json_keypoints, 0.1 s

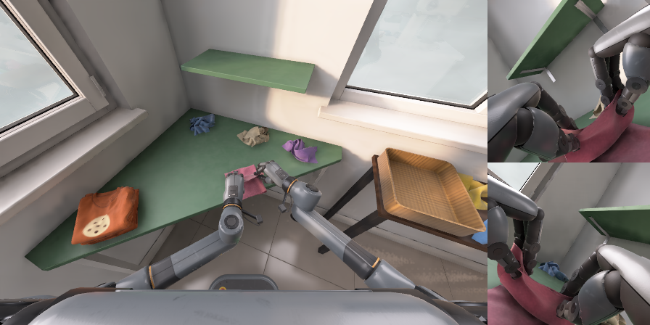R 530 -59 846, 47 52 -71, 58 42 69, 0, tips 16 35 124, 24 49 125, 6 50 125, -13 47 121. L 497 18 846, 71 -3 -71, -71 -3 -71, 0, tips 17 -40 124, 24 -54 126, 6 -51 127, -13 -48 121. Base. Head 0 50. Camera 127 0 1407, 64 0 -77, 0 -100 0
{"right": {"points": [473.4, -121.6, 931.0, 524.0, -63.3, 838.6, 535.7, -54.9, 852.5], "thumb": [16.4, 34.9, 124.4], "index": [23.7, 49.4, 124.6], "middle": [5.6, 49.6, 125.2], "ring": [-12.6, 47.3, 121.3]}, "left": {"points": [412.4, 22.3, 930.7, 490.1, 18.1, 838.8, 504.3, 18.8, 852.9], "thumb": [17.0, -40.3, 124.2], "index": [24.0, -53.8, 125.9], "middle": [5.6, -51.4, 126.6], "ring": [-12.6, -47.8, 121.1]}, "base": [0.0, 0.0, 0.000], "head": [0.001, 0.881]}

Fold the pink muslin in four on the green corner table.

{"right": {"points": [455.2, -128.3, 913.1, 511.1, -68.6, 824.7, 522.0, -60.5, 839.4], "thumb": [20.7, 67.0, 110.5], "index": [22.7, 31.4, 116.5], "middle": [5.6, 40.1, 120.1], "ring": [-13.0, 47.2, 121.3]}, "left": {"points": [394.7, 16.2, 912.6, 477.0, 13.3, 824.7, 490.4, 13.5, 839.6], "thumb": [20.9, -71.0, 109.3], "index": [22.1, -33.4, 116.9], "middle": [5.6, -38.5, 119.7], "ring": [-13.1, -47.7, 121.2]}, "base": [-0.1, 0.0, 0.000]}
